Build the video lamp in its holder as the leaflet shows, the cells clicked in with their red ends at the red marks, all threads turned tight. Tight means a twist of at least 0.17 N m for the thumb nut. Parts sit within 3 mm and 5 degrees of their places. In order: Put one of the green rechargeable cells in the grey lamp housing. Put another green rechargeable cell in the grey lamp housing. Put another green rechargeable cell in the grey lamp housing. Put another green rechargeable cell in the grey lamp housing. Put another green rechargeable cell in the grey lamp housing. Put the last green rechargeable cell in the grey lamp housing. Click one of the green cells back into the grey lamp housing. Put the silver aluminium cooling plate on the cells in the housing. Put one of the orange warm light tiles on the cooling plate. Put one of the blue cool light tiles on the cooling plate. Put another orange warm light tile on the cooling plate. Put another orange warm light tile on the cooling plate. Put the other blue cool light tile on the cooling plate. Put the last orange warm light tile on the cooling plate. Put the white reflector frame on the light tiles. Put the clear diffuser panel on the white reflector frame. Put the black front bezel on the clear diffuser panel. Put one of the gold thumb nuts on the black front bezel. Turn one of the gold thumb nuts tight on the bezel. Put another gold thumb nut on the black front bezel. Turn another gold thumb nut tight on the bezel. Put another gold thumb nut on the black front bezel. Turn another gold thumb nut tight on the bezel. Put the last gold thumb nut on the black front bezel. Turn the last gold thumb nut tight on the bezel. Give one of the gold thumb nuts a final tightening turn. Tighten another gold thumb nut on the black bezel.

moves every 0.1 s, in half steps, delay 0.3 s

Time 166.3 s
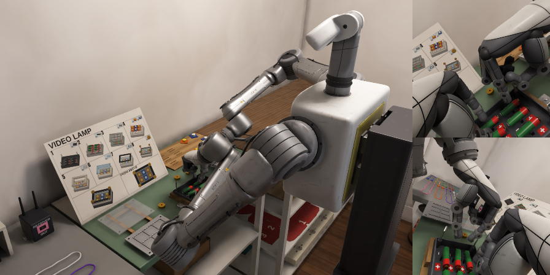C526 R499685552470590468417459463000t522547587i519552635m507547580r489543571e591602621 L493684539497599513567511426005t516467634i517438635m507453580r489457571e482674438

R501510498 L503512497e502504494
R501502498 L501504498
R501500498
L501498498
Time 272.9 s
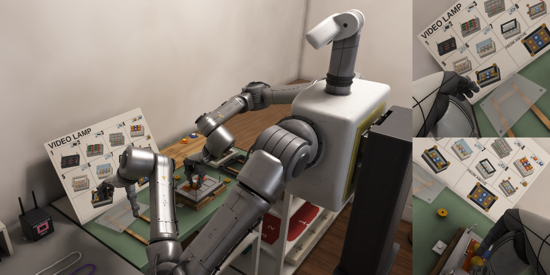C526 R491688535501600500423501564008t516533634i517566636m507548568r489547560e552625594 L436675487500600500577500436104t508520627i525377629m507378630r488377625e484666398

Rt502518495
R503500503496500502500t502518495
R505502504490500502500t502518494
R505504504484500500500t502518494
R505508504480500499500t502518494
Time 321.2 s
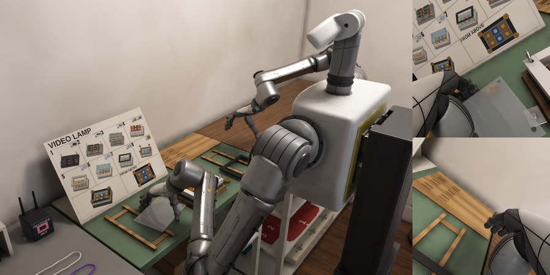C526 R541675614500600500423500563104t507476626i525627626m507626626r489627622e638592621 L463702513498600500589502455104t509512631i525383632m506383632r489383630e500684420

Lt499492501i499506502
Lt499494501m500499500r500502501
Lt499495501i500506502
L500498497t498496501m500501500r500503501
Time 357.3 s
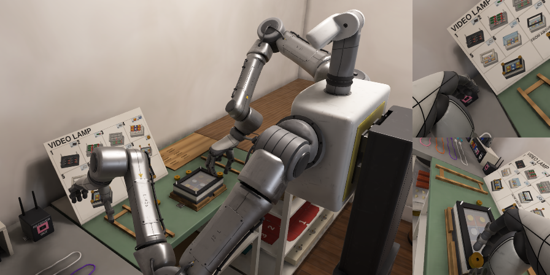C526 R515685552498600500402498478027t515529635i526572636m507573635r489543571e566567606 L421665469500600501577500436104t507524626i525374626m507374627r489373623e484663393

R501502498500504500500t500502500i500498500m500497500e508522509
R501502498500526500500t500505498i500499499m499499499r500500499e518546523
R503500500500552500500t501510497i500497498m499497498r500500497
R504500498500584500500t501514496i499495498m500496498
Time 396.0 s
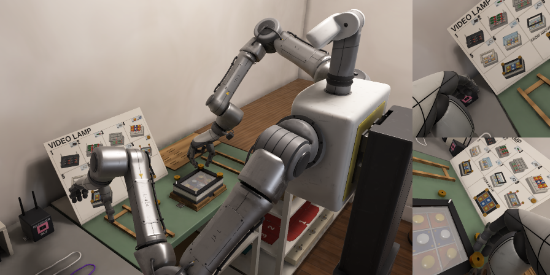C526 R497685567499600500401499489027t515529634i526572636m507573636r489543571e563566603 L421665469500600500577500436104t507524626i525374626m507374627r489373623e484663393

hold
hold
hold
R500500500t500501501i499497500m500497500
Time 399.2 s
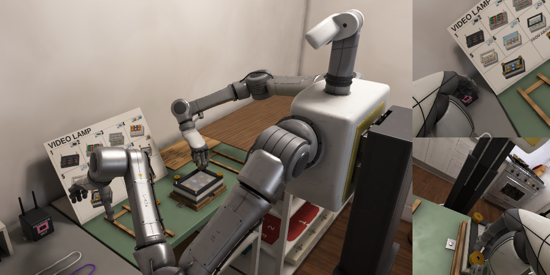C526 R495686567502600500532499405016t516534634i525568635m507565634r489547560e563615606 L421665470500600501577500436104t507524626i525374626m507374627r489373623e484663393

R504498501497572503500t500510497
R504498501499540502500t500510497
Rt500510497
Rt500510497
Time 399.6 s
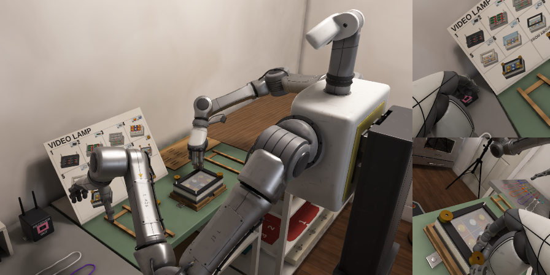C526 R496686567501600499462499408016t516534634i525568635m507565634r489547560e581615615 L421665470500600501577500436104t507524626i525374626m507374627r489373623e484663393

Rt500510497
R504498498500496503500t500508498i500495499m500497499
R503496500500476503500t500503500i500498500m500499500
R503492500500448500500t500499500i499500500m500501500
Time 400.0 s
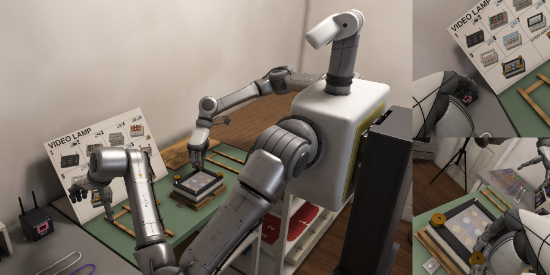C526 R496686567500600498456499410016t516534634i525568635m507565634r489547560e582614616 L421665469500600500577500436104t507524626i525374626m507374627r489373623e484663393

R501486498501416498500i499500500
R501482498500392500500i500500499m500501499
R500484500500382500500t500499500i500500499
R500492497501380498500t499497500i500503500m500503500
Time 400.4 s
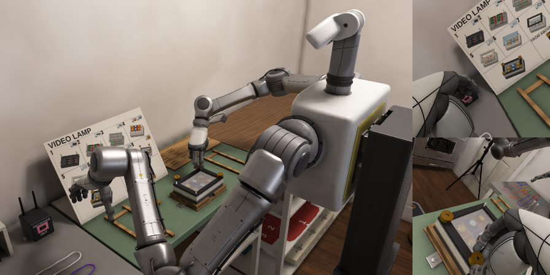C526 R496685567500600498491498400019t516533634i525570636m507567634r489547560e574616612 L422665470500600500577500436104t507524626i525374626m507374627r489373623e484663393

R501496496503378500500t499496500i500503500m500504501r500498505
R503496497503378500500m500504501
R501496498503378500500m500503501r500499506
R501496498503378500500r500499506e432448441
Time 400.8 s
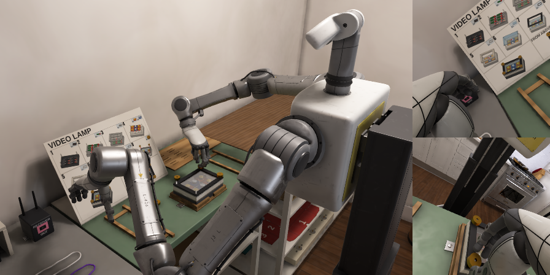C526 R496684567501600498571498430024t515531634i525572635m507569634r489546561e554612599 L421665470500600500577500436104t507524626i525374626m507374627r489373623e484663393

R504498498504378501500r500499505e446434452
R506498500504378501500r500499504
R504496501503378500500
R504496501503378500500
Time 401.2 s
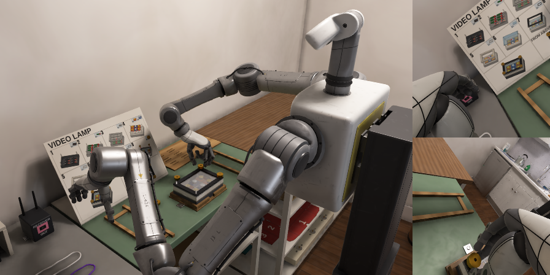C526 R496684566501600499599499511027t515529634i525572635m507572635r489544569e541602589 L421665469500600500577500436104t507524626i525374626m507374627r489373623e483663393

R504498501502378501500
R504498501502378501500
R504498501500378500500e523450522
R504498501500380500500
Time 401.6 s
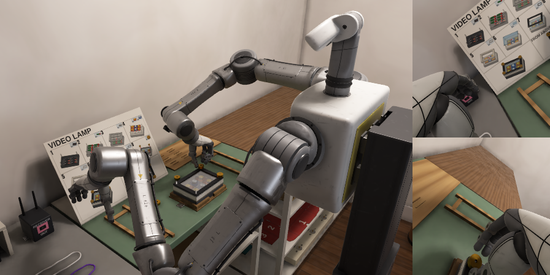C526 R496683566501600501553499585027t515529634i525572635m507572635r489544571e540589587 L421665469500600500577500436104t507524626i525374626m507374627r489373623e483663394

R504498501500380500500
R507498501499380502500
R504496501499378502500
R504498501499380502500e566456543
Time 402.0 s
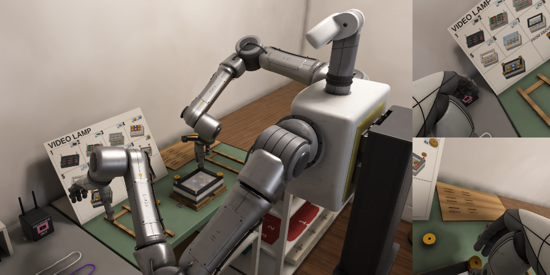C526 R496684567500600502467498594027t515529634i525572635m507572635r489544571e546578593 L421665469500600501577500436104t507524626i525374626m507374627r489373623e484663393

R503504503499380502500
R503508503497382500500
R505508504497404500500e531486519
R503504503497432500500e512494507
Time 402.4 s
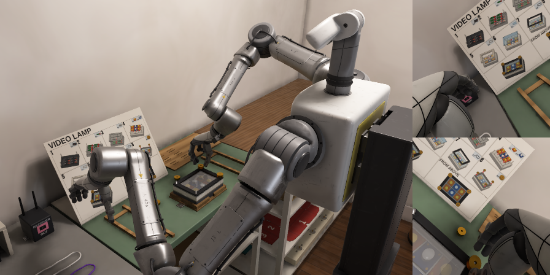C526 R496684567499600501406499533027t515529634i525572635m507572635r489544571e559569601 L422665470500600501577500436104t507524626i525374626m507374627r489373623e483663393

R502502504497464503500
R500500503497488503500
hold
hold
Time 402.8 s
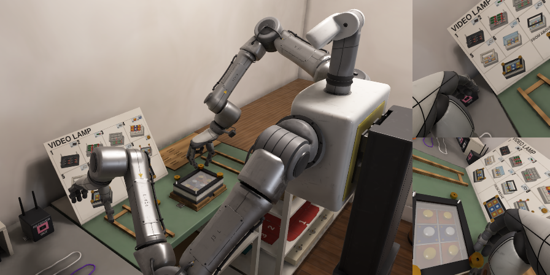C526 R496685567499600500402499480027t515529634i525572635m507572635r489544571e563566604 L421665470500600500577500436104t507524626i525374626m507374627r489373623e484663393

Ri500499500m500499500
R501502498t501504500i500496500m500496500
hold
R503502500500504500500i500496500m500496500
R503502500500524500500t500501500i501500500m499500500
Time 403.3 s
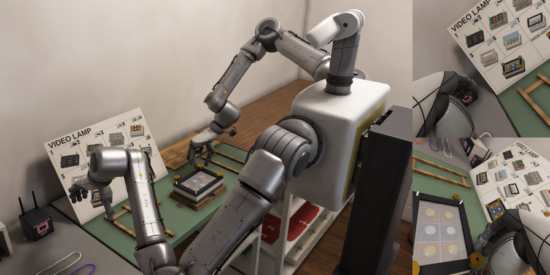C526 R496686567498600499402498479026t515529634i525572635m507572635r489544571e564567604 L421665469500600500577500436104t507524626i525374626m507374627r489373623e484663393

R504502498500552500500t500505498i500499499m500499499r500500498e513544522
R504500498500584500500t501510498i499497499m500498499r500500497
R503498500500608500500t501511497i499496499m500496499r500500497e476566498
R501498498500620500500t500509498m500497499r500500497
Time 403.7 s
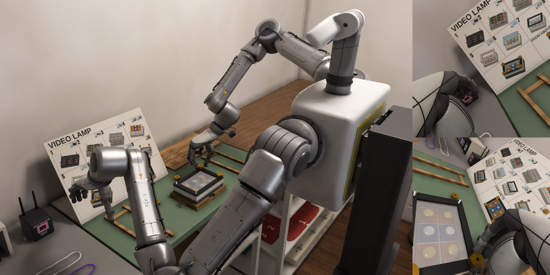C526 R496687567499600499400499492021t515531634i526568635m507568635r489544571e565571607 L421665469500600501577500436104t507524626i525374626m507374627r489373623e484663393

R501498496502622501500t500510497i499493498m500496499r500500497
R500498494503622500500t500510497r500500497
R500498497503622500500t500510497r500501497
R500498497503622500500t500511497r500501497
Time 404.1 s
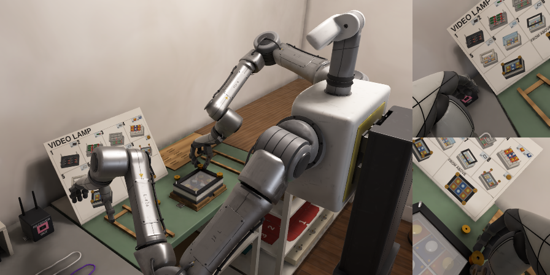C526 R497686567499600499423499564017t516534633i525568635m507566634r489544567e558584604 L422665470500600500577500436104t507524626i525374626m507374627r489373623e483663393

R498498499501624498500t500511497r500501497
R500500500500624500500t500511497r500501497e453536450
R500500500500622500500t500511497e454508449
R499498502503622500500t500511497r500501498e465504458
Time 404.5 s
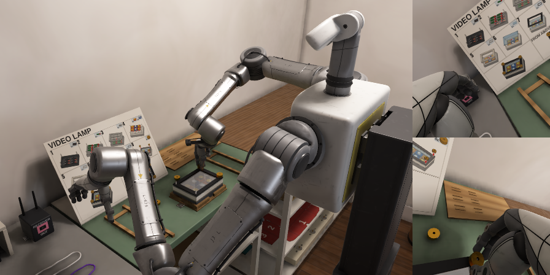C526 R497686566499600501502499600016t516534634i525567635m507565634r489545563e546597594 L421665469500600500577500436104t507524626i525374626m507374627r489373623e483663393

R497498503502622501500t500511497r500501499
R499498504500622500500t500511497
R500500506499624502500t500510497
R500500506499622502500t500510497
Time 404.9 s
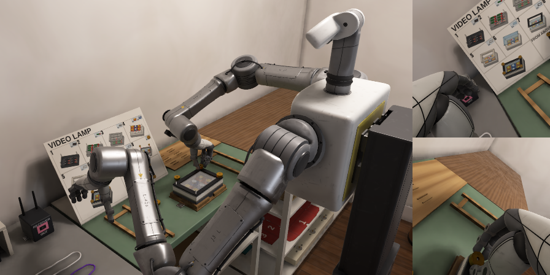C526 R496687566501600502580498561016t516534634i525567635m507565634r489546560e540600587 L421665469500600501577500436104t507524626i525374626m507374627r489373623e484663393

R500500506500622500500t500510497e540540533
R502500507500624500500t500510498
R503500505500624503500t499510498
R506500505500622503500t499510498
